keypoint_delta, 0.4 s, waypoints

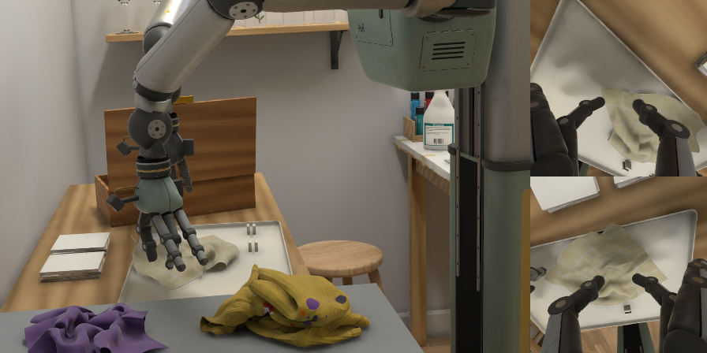R -209 406 1610, -1 100 -1, 9 1 100, 40, tips 0 -30 145, 23 98 133, 0 28 146, -23 103 129. L -206 453 1428, 1 100 0, -62 1 78, 40, tips 0 30 145, 23 -103 129, 0 -28 147, -23 -102 130. Base. Camera 511, -1 22 98, 100 5 0

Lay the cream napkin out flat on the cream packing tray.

R500500500500500505499500496t500501500i500504496m500501500r500500499 L503536513500499506499500494t500500500i500500500m500500500r500498498 B500500500
